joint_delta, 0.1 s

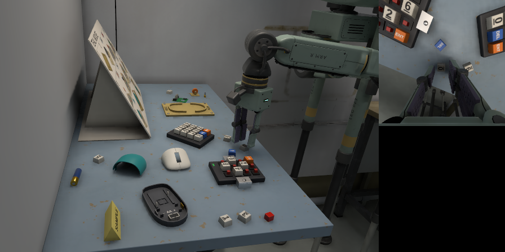R joints -98 100 82 106 78 95 -41, 568 335 35, 0 0 -100, 53 -85 0, 30. Torso joints 574. Base. Camera 843 1054 396, -15 -90 -41, -99 13 7

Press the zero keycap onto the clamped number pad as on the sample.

R499499501501501499499500
